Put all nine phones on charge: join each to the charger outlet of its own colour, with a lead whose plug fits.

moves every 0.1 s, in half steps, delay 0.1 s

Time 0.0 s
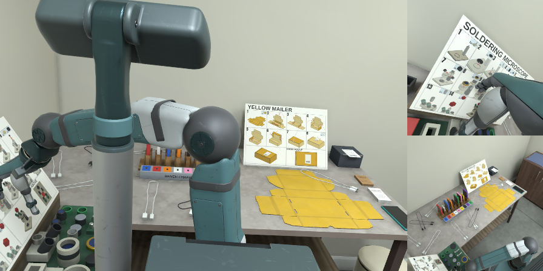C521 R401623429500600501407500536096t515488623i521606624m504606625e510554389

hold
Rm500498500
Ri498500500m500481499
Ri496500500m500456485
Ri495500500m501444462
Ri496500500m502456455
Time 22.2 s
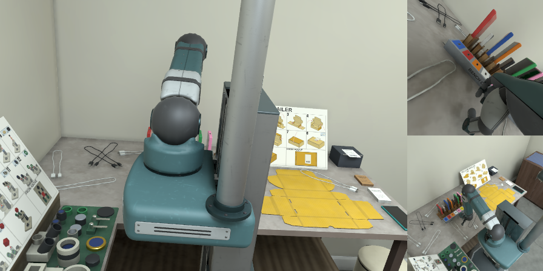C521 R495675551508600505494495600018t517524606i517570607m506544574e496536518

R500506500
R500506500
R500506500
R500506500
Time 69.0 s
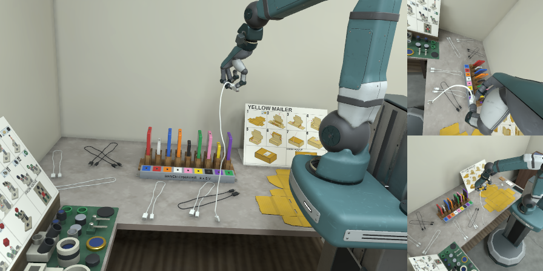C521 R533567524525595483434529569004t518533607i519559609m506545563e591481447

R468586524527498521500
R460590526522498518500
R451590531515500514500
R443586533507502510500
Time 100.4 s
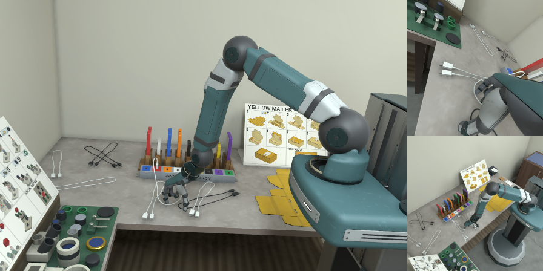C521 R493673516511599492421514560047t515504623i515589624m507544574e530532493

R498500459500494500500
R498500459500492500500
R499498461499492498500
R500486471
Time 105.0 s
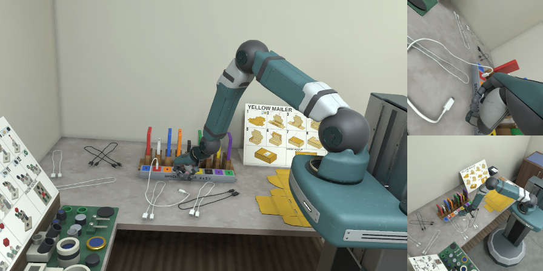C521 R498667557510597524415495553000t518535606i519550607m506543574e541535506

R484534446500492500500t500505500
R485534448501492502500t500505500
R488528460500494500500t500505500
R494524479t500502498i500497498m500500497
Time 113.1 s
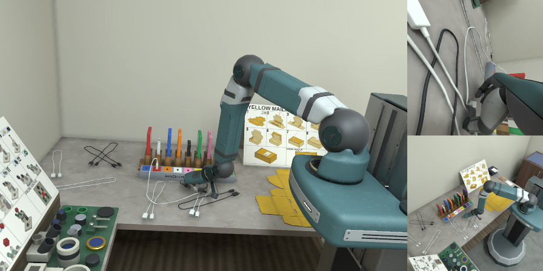C521 R510678555512583555404496528014t517526606i517567608m506544574e541547511

Ri500495500
Rt500503500i500495500
Rt501503500i501495500
Rt501504500i501495500
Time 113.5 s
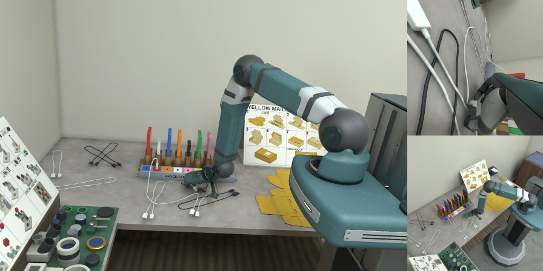C521 R510678555512583555404496528009t517528607i518561608m506544574e541546511

Rt501504500i501495500
Rt501504500i500495500
Rt501500499i500499499
Rt501503499i500497498m500500499
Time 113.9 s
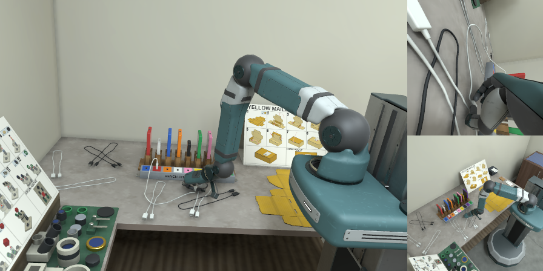C521 R510678555512583555404496528004t517531607i519557609m506544574e541546511

Rt502505498i501494497m500500497
Rt501507498i501493497
R498502501t501505498m500500497
R498504501t501506498m500500497
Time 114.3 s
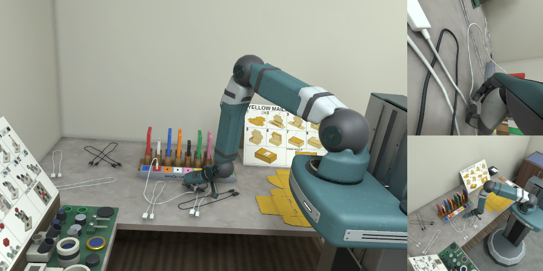C521 R510678555512583555404495528002t517533606i518557609m506544572e541547511

Rm500500497
Ri501492496m500500497
hold
Rm500500497
R498504501502498499500t502508496i502490495m500500497
R485504498510490497500t502513493i503486491
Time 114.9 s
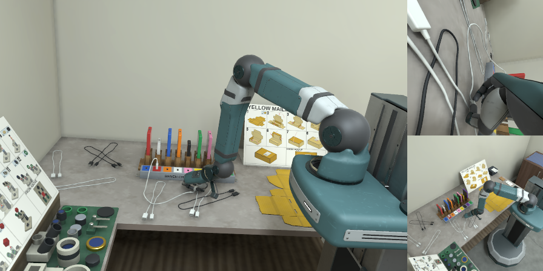C521 R510678555512583555404495528002t517533607i518557609m506544567e541547511

R471502494519482494500t503517490i504482488m500501498
R471502494526478495500m500501498
R477504494528480496500
R486504496530482495500t503518490
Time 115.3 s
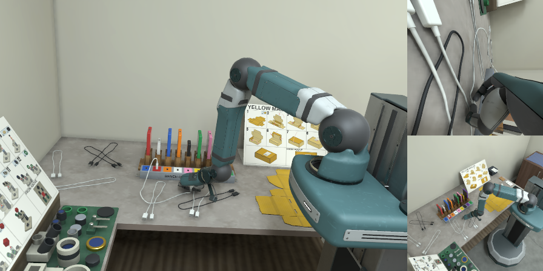C521 R505678555508575566401496516002t517533607i519557609m506545564e538549509

R495502497530484495500m500500499
R498502499520490498500
R500502500
hold
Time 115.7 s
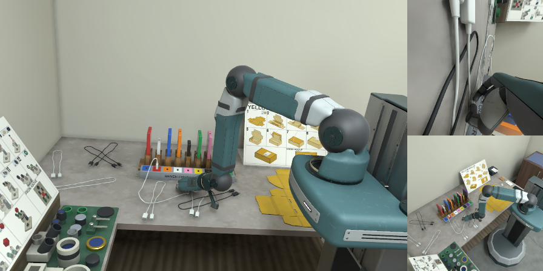C521 R503677554501561579400497504002t517533607i519556609m506545563e536555509

hold
R501502502488506501500t502517490
R499502502476512503500t502515492i503484490
R499500502474514504500t502513493i503485491
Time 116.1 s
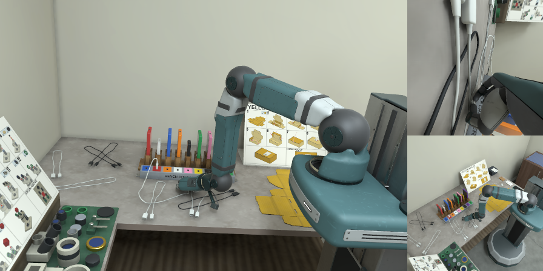C521 R503677554502563578400496506002t517533607i518557609m506545563e536554509

R501500502474514504500t502512493i503486491
R501502504472516504500t502512494i503487492
R501502504474518505500t502511494i503487492
R501502502474518505500
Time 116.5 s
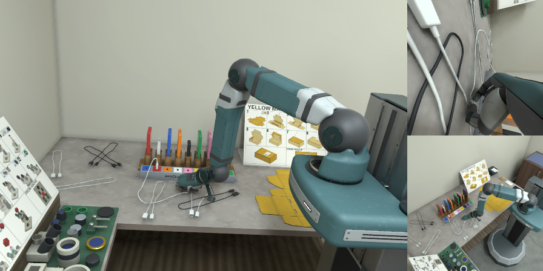C521 R504678554508577563402495518002t517533607i518556609m506545563e538549509

R499502502475518507500i503488493
R501502502477520507500t502510495
R501502502479518506500
R501502502487512506500t501507496i501493494m500499503
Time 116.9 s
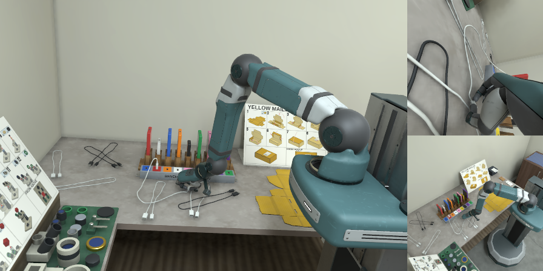C521 R504678554511588546405495532002t517533607i519556610m506545563e539545509

R500502500t501501499i500501497m500499506
Rt500497499i499506498m500497509
Rt500496500i499507499m500499508
Ri498507500m500500506
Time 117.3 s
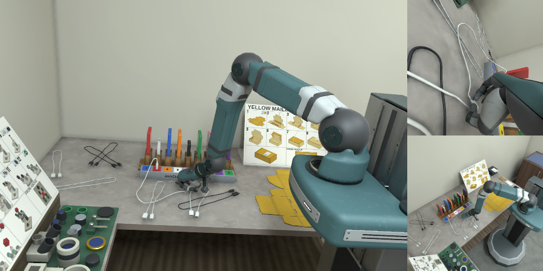C521 R504678554512591541408495538002t517534606i519559608m506543568e539545509

Rt500497501i499503500
Rt501498501
R501500502i500499500
R504500507500502500500
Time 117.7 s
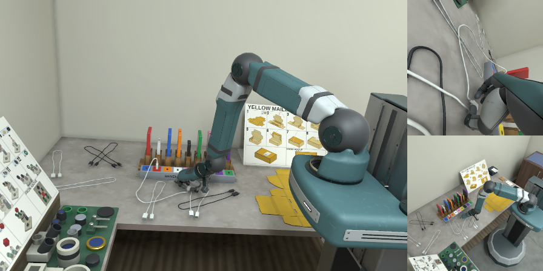C521 R504678554512591541407495538009t517530606i518565608m506543574e539545509

R506500513
hold
R501502504
R501502502500500500500t499504501i500495500
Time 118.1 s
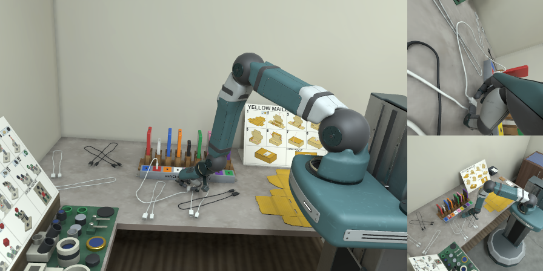C521 R505678556512591541408495539009t518530606i518564608m506543574e540545509

Rt499504500
Rt499504500i500495500
Rt500503500i501495500
Rt500501500i500499500
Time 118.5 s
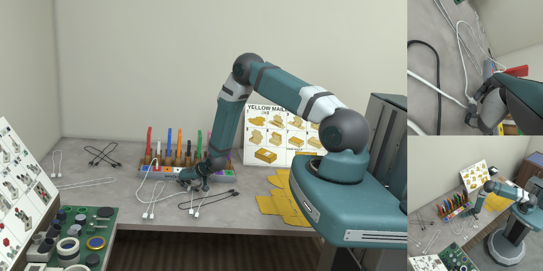C521 R505678556512591541408495539003t517533606i518560608m506543574e540545510

Rt501501499i501496498
Rt501505497i501493496m500500497
Rt501508496i502490495
Rm500500497
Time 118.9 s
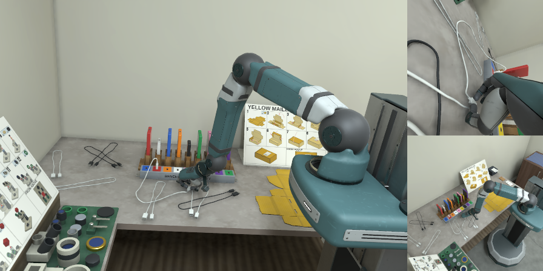C521 R505678556512591541408495539002t518533606i518558608m506543573e540545510

R500502500m500500497
R500504500m500500497
Ri501491495m500500497
Rm500500497
hold
Rt501508496m500500497
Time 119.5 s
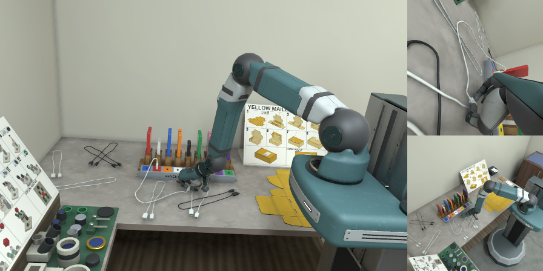C521 R505678556512591541408495539001t517534606i518558608m507543567e540545510

R500504500502498499500t501510495i502489494m500500497
R500504500509492495500t502515492i503484490m500501498
R500502500517484493500t502516491i504483489m500501498
R499502498521482492500t502517491
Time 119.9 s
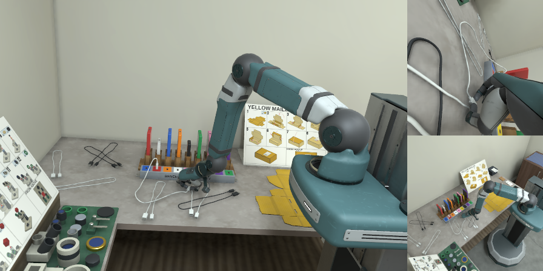C521 R504678556512588545406495534001t518534606i519558608m507544564e540546509

R501504498523482493500m500501499
R502504499525482493500
R502502499525482493500
R501502498527482494500
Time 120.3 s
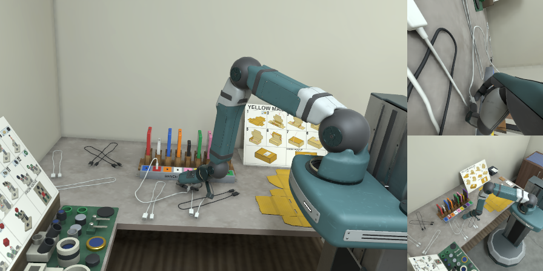C521 R504678556509579561402496520002t518534606i518558609m507545563e539548509

R501504498528484496500
R501504498528486496500
R501502498526488496500
R500504500518492499500
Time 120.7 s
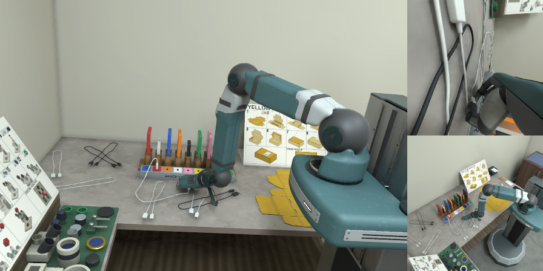C521 R504677556504564576400496508002t518534606i518558609m507545563e537553509

R500502500
hold
hold
Rt503520488i505480486
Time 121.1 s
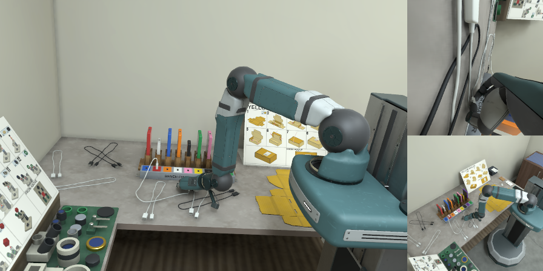C521 R504677556502560580400496506002t518534606i518558609m507545563e537555510

Rt504525483i506475481
R500496500498500499500t504526482i506475480
R500486500494502500500
R501466502488506501500t503527481i506474479
R499444502482510503500
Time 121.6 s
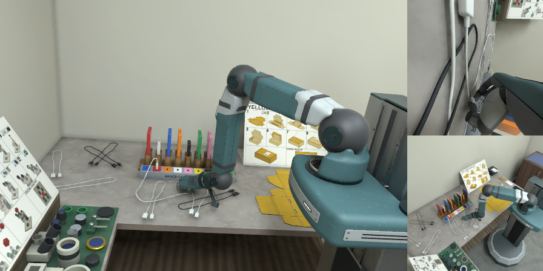C521 R504676556503562579400497506002t518534607i519557609m507545563e537553509

R499440502476514509500t503527480
R497444505473518514500
R487448512473520516500
R475452520473520516500
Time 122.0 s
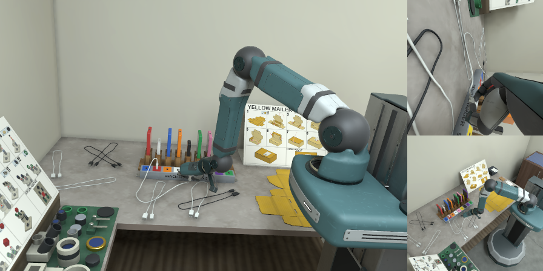C521 R504664556506574567402492518002t519534607i519557609m507545563e540538507

R464452527473520516500
R457454529473520514500
R452456529473520514500
R452456529473522516500
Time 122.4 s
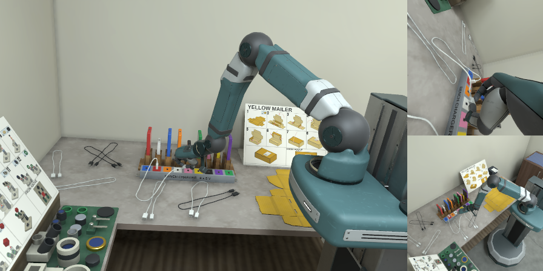C521 R497655561505587549407486535002t519534608i519557609m507545563e543529504

R452456529475522516500
R450456527475522514500
R450456527475522514500
R452456527475524514500
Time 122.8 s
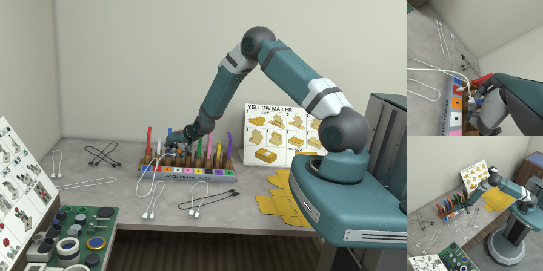C521 R486645567502595530416485553002t519534608i519557609m507545563e543525502

R452456527475524514500
R449456525477524513500
R451458525477524513500
R455462524477526513500
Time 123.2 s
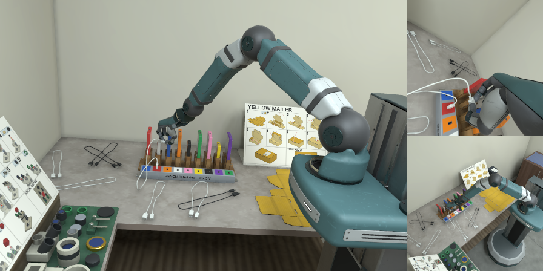C521 R475636572496599512429488570002t519534608i519557609m507545563e542525501

R465470523479526514500
R478480523484528517500
R492490523489528520500
R500496523492528521500
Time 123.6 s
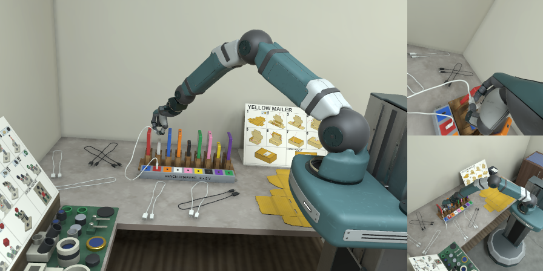C521 R467629577485599498446494584002t519534608i519557609m507545563e541528502

R505500524492528523500
R507502523490528524500
R507502523490528522500
R507500523490526522500
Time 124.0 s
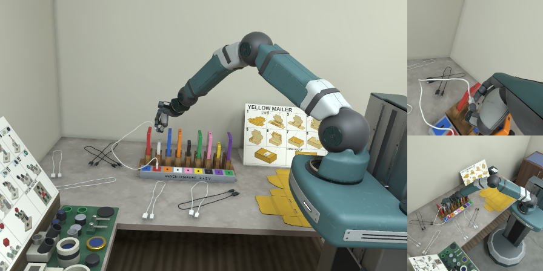C521 R467629582468595496467493594002t519534608i519557609m507545563e542529504

R507500523490526524500
R507502523491526526500
R507502523490526524500
R508502521490526524500
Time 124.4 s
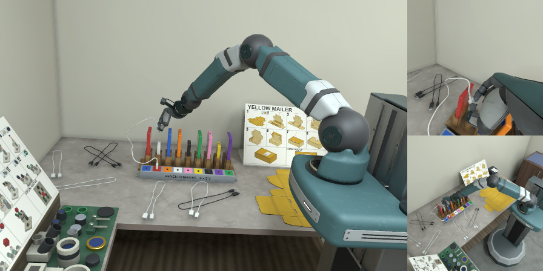C521 R467629587451587497488496599002t519534608i519557609m507545563e543531506

R508502521491526526500
R506502521490524524500
R505502515494514514500
hold
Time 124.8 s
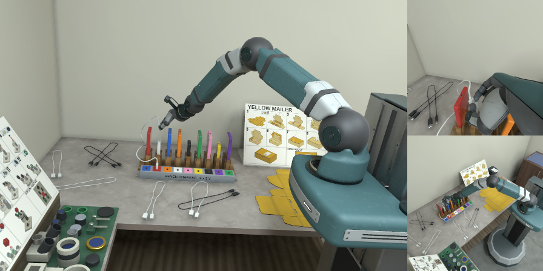C521 R468629592436577502507503600002t519534608i519557609m507545563e544533508

hold
hold
Rt503528478
Rt503527480i506476481
Rt502524483i505479484
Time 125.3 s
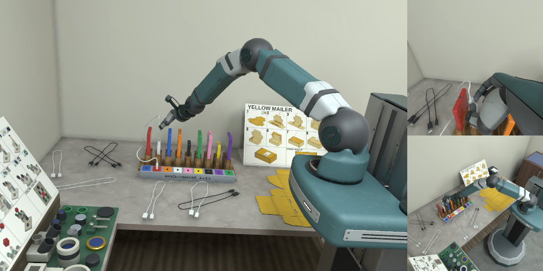C521 R468629592434575503508504600002t519534608i519557609m507545563e544534508

Rt501522485i504481486
Rt501520486i504482487
Rt501519487i504483488
Rt501518488i503484489
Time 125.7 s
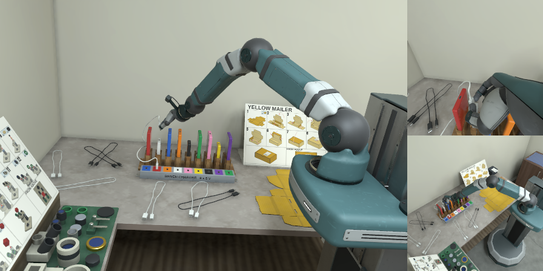C521 R468629592434575503508504600002t519534608i519557609m507545563e544534508

Ri503484490
R501500498502498499500t501517489i503485490
R508508483505490490500
R516518468511482482500t501516490
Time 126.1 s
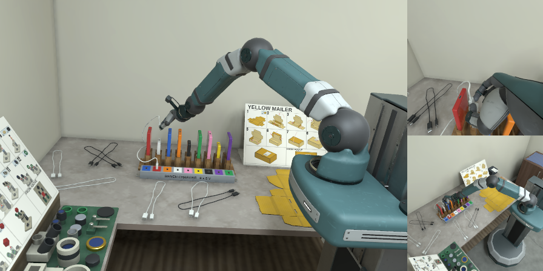C521 R469629592435576502507503600002t518534607i519557609m507545563e544534508

R520524463515478479500
R520524461514478477500
R518524461512478478500
R518524463515476479500
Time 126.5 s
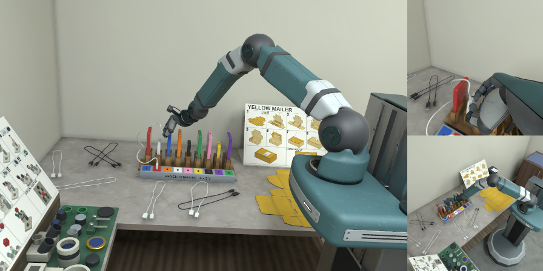C521 R474634584448585501490493599002t518534607i519557609m507545563e545531507

R518524461515476479500
R518524461512476478500
R518524461512476478500
R518524461513476480500
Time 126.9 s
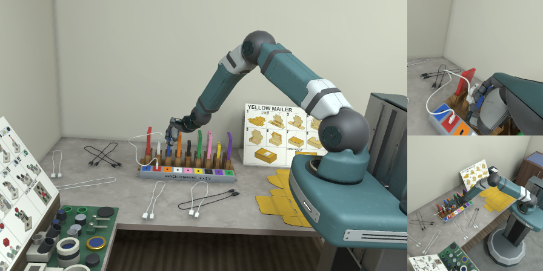C521 R478640576463593502471486595002t518534607i519557609m507545563e544528505

R520524463513476480500
R520524463515476479500
R520526463513476480500
R520526463513476480500
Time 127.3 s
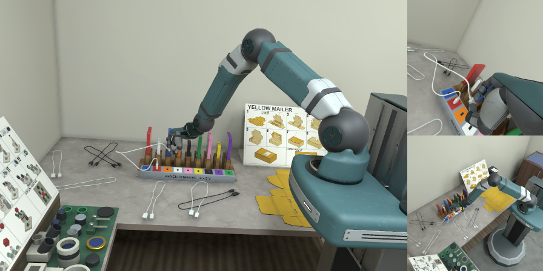C521 R483646568477597507451482585002t518534607i519557609m507545563e544527504

R518524463513474481500
R518524463513474481500
R520524463513474481500
R522524462513474481500
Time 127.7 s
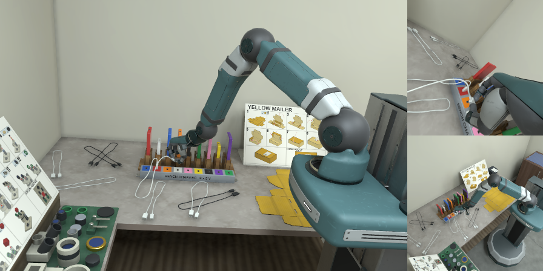C521 R488651560490598514433483573002t518534607i519557609m507545563e543527503

R520524463513474481500
R520526463513474481500
R521530465513474481500
R518536470513474481500
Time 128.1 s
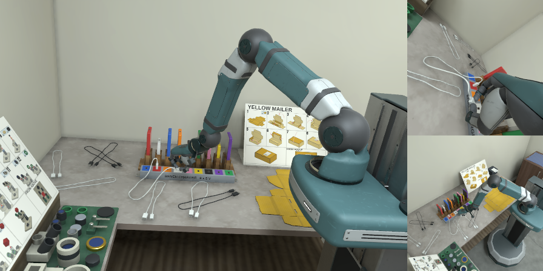C521 R493657552501597524418486556002t518534607i519557609m507545563e541527502

R512552478513474481500
R506566486511476482500
R502566493509482487500
R499558498507488494500
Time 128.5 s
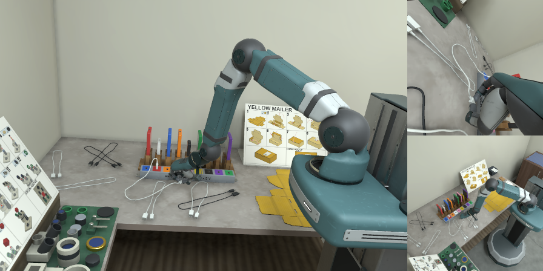C521 R496669548508594534408494539002t518534607i519557609m507545563e538534503

R499544498503494497500
R499532498
R500516500
R500506500
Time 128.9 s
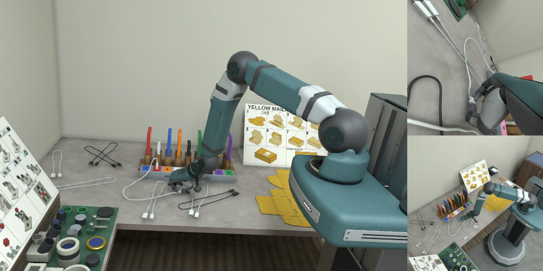C521 R496678548509593537407496536002t518534607i519557609m507545563e535543505

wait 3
Rt501508496i501492496
Rt501500500i500499500
Rt500498500i500502500
Rt500495500i500505500
Rt500494500i500508499m500499503
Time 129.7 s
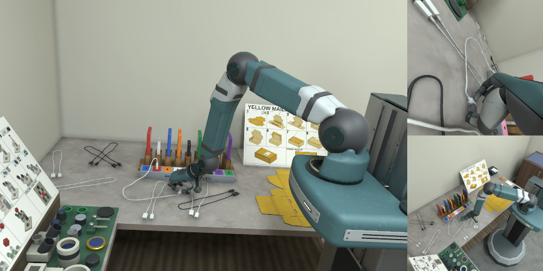C521 R496678548509593537407495536003t518533607i519557610m507545563e535544505

Ri499506499m500499507
Rt500501500i499503499m500498508
Ri499500499m500499507
Rm500500505
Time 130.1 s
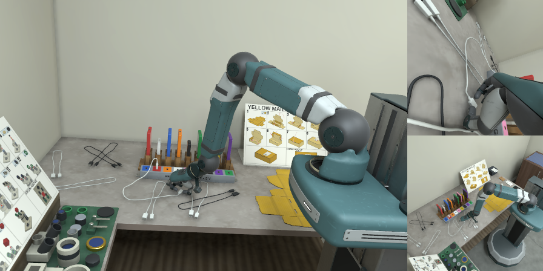C521 R496678548509593537407495536011t518528607i518564608m507543569e535544505

R499502498i500499500
Rt500504500i501495500m500501502
hold
Ri501495500
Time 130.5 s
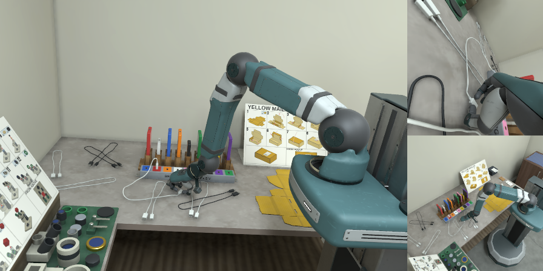C521 R496678548509593536407495536007t518531607i518563608m507543573e535544505

Rt500502500i501495500
Rt500499499i500499499
Rt500500498i500498498m500500499
R500502500t500502497i500497497m500500497
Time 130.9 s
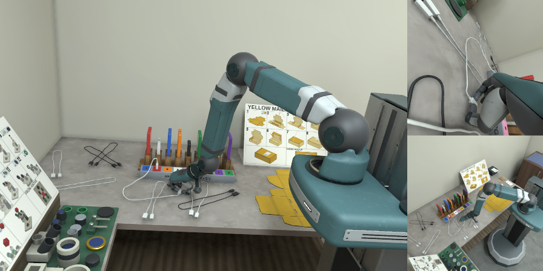C521 R496678548509593537407495536003t518533607i519558609m507544574e535544505

Rt500504498i500496498
Rm500500497
R500502500t500504499i501494498m500500497
R500504500m500500497
